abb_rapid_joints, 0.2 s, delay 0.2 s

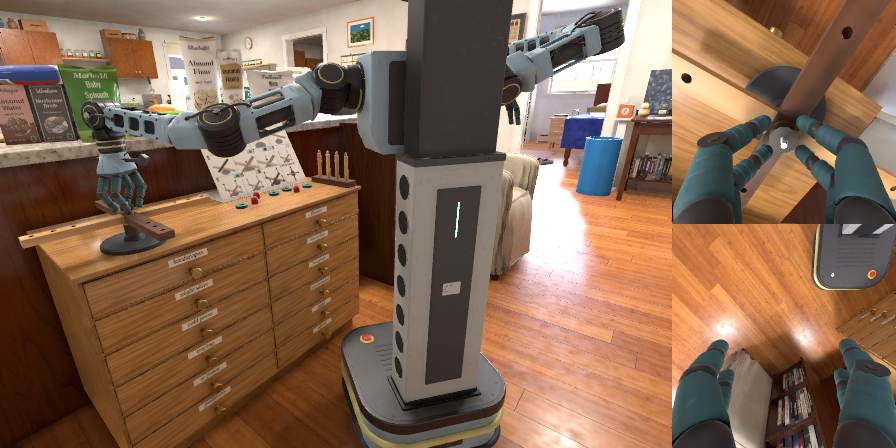R joints 34 119 -29 122 115 -85 -75, 322 -426 932, 0 0 -100, 0 100 0, 112, tips 19 -66 131, 19 66 131, -19 66 131, -19 -66 131. L joints -42 62 74 56 56 -102 -86, 125 764 793, -2 -2 -100, -92 40 1, 25, tips 19 20 131, 19 -21 131, -19 -20 131, -19 20 131. Torso joints 567. Base. Camera -847 417 1036, 92 -19 -34, -21 -98 -3
T_ROB_R: MoveAbsJ [34.5,119.1,-29.3,122.2,114.7,-84.6,-74.6], vmax, fine, tool0;
T_ROB_R: g_MoveTo 111.7;
T_ROB_R: Set_thumb [18.6,-65.9,131.2];
T_ROB_R: Set_index [18.6,65.7,131.2];
T_ROB_R: Set_middle [-18.6,65.7,131.2];
T_ROB_R: Set_ring [-18.6,-65.7,131.2];
T_ROB_L: MoveAbsJ [-41.5,62.3,74.3,56.0,55.8,-102.2,-85.7], vmax, fine, tool0;
T_ROB_L: g_MoveTo 25.1;
T_ROB_L: Set_thumb [18.5,20.5,130.9];
T_ROB_L: Set_index [18.6,-20.8,130.6];
T_ROB_L: Set_middle [-18.6,-20.4,130.8];
T_ROB_L: Set_ring [-18.6,20.2,130.8];
Set_torso [566.7];
Set_base [0.0,0.0,0.0];

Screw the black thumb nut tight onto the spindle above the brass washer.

T_ROB_L: MoveAbsJ [-33.4,61.3,74.3,55.5,48.4,-105.0,-33.7], vmax, fine, tool0;
T_ROB_L: g_MoveTo 25.4;
T_ROB_L: Set_thumb [18.5,20.4,131.0];
T_ROB_L: Set_index [18.6,-20.7,130.6];
T_ROB_L: Set_middle [-18.6,-21.1,130.9];
T_ROB_L: Set_ring [-18.6,20.5,130.9];
Set_base [0.1,0.0,0.0];
